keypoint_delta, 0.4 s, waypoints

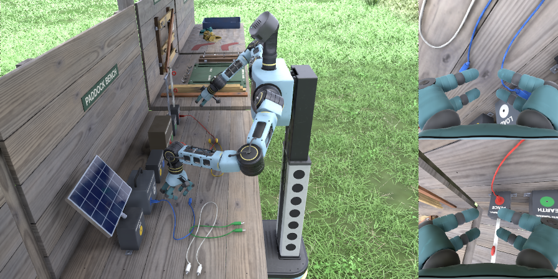R -96 831 1949, -59 71 38, -37 18 -91, 25, tips 19 -20 109, 19 21 109, -19 21 109, -19 -21 110. L -163 905 1125, -1 100 0, -82 -1 -57, 25, tips 19 21 109, 19 -21 109, -19 -21 109, -19 21 109. Base. Camera 977, -2 49 87, 100 4 0

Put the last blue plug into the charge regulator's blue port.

R500500500t500500500i500500500m500500500r500499500 L528514512498500527505499475t500500500i500500500m500500500r500500500 B500500500
